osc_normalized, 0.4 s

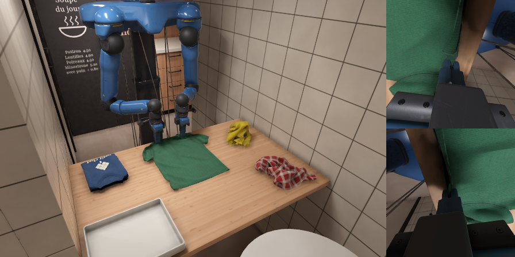R 253 -82 37, 0 0 -100, 100 0 0, 3. L 254 81 37, 0 -1 -100, -100 0 0, 4. Base. Camera 1377 -459 829, -75 41 -52, 47 88 1

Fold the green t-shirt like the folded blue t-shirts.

[-0.078, 0.002, -0.081, 0.000, 0.000, 0.000, 0.92, -0.082, -0.001, -0.081, 0.000, 0.000, 0.000, 0.91, 0.000, 0.000, 0.000]
